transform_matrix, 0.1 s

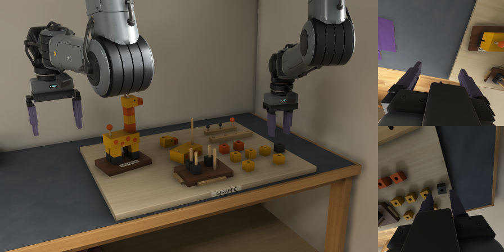R 266 -352 87, 0 0 -100, -16 -99 0, 42. L 320 300 200, 0 0 -100, 0 -100 0, 94. Base. Camera -684 421 522, 85 -41 -33, -44 -90 -2
right matrix: 0.987 -0.162 -0.003 0.266 -0.162 -0.987 0.003 -0.352 -0.003 -0.003 -1.000 0.087; gripper: 0.042
left matrix: 1.000 0.000 0.001 0.320 0.000 -1.000 0.000 0.300 0.001 0.000 -1.000 0.200; gripper: 0.094
base: 0.000 0.000 0.000

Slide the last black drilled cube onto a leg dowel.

right matrix: 0.987 -0.162 -0.003 0.266 -0.162 -0.987 0.000 -0.355 -0.003 0.001 -1.000 0.087
left matrix: 1.000 0.000 0.000 0.320 0.000 -1.000 0.000 0.300 0.000 0.000 -1.000 0.200
